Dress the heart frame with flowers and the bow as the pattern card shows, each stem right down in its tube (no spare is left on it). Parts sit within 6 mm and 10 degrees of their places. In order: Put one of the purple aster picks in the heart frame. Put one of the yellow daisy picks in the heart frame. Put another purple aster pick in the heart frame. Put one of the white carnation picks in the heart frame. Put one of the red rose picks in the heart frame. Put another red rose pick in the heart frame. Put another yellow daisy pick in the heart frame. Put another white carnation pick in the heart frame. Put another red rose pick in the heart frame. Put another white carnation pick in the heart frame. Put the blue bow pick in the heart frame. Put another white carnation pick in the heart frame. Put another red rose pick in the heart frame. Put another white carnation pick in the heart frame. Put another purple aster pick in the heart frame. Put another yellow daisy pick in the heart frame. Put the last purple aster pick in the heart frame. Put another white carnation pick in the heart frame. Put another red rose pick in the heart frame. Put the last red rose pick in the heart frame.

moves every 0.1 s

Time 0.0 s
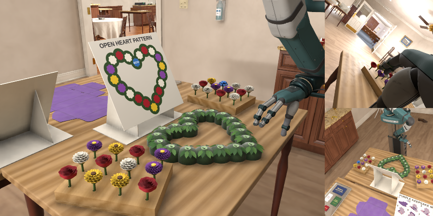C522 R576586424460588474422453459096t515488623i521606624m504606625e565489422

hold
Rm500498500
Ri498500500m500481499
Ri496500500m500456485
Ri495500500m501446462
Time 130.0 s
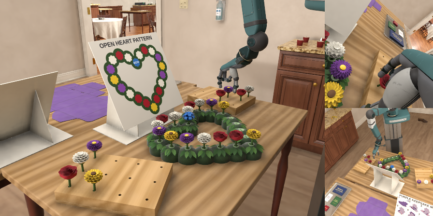C522 R569591532500600500442500581043t515508625i515587625m506543574e580451526

R516498552500511500500
R516501552500510500500
R517504552500509500500
R516506548500508500500
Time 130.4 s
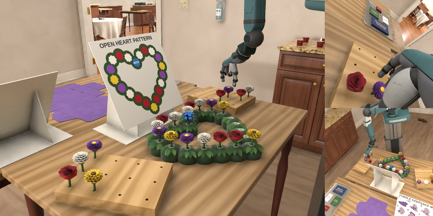C522 R576591557500600499458501591043t515508625i515586625m506543574e591450532

R512507536501506500500
R508507523501503500500
R505505511
hold
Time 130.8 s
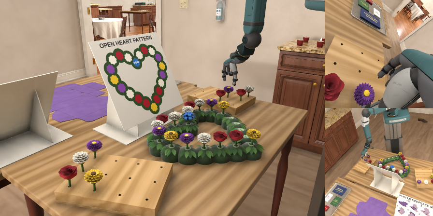C522 R579594568501600499463501593042t515508625i515586625m506543574e596454535

hold
R500500500500500500500
R500500500
R500501500t500503500i500494500
R500509500
R499517499500501501500t500503500i500494500
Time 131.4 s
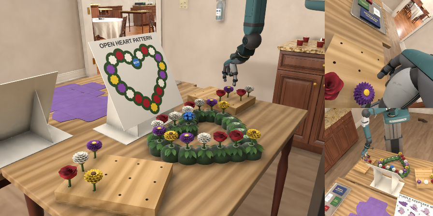C522 R579596569501600500463501593038t515509625i515582625m506543574e596456535

R499518499t500503500i500495500
R500516500t500503500i500495500
R500510500t500503500i500495500
R500505500t500504500i500495500
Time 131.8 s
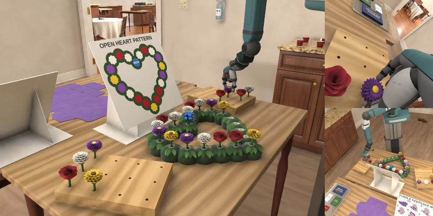C522 R579603568500600499464501593032t515513625i515576625m506543574e596462535

R500502500t500504500i500496500
Rt500504500i500501500
Rt500505500i500501500
Rt500503500i501496500
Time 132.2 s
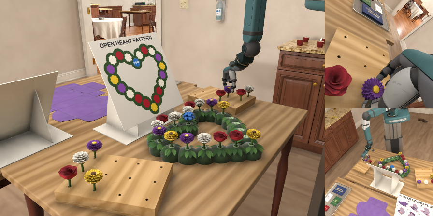C522 R579603568500600500464500593028t515517625i515576625m506543574e596463535

R500498500t500504499i501491499m500500497
R500493500
R500481500t500506499m500500497
R500471497m500500497
